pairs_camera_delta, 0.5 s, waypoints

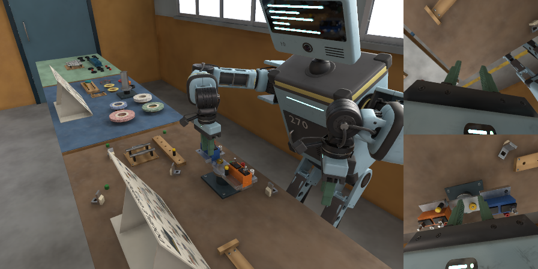R 22 57 1053, 4 88 48, -52 -39 76, 33. L 313 149 707, 2 89 46, 33 -44 84, 44. Base. Camera 701, -3 -88 -47

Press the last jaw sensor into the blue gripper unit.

R: position x=-120 y=-39 z=+145 rotation rx=+0.2 ry=+0.0 rz=+0.0 | L: position x=+0 y=+0 z=+0 | base forward=+0 left=+0 turn_left=+0.0
